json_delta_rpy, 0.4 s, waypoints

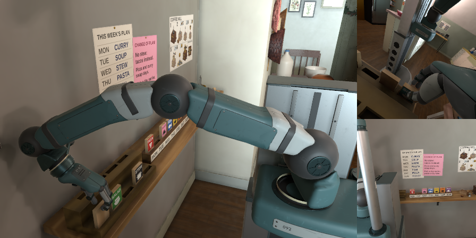R 180 -510 98, -22 1 -97, 1 100 1, 20, tips 15 29 125, 21 64 126, 5 65 125. Base. Camera 675 -95 607, -86 -32 -39, -35 94 0

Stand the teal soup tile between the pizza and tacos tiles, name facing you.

{"arm": {"position": {"x": 0.0, "y": 0.0, "z": -17.7}, "rotation": {"roll": -0.1, "pitch": 0.0, "yaw": -0.2}, "grip": 0.06, "thumb": {"thumb_x": 0.0, "thumb_y": 8.5, "thumb_z": -0.3}, "index": {"index_x": 0.0, "index_y": -7.7, "index_z": -0.3}, "middle": {"middle_x": -0.5, "middle_y": -7.0, "middle_z": 0.1}}}
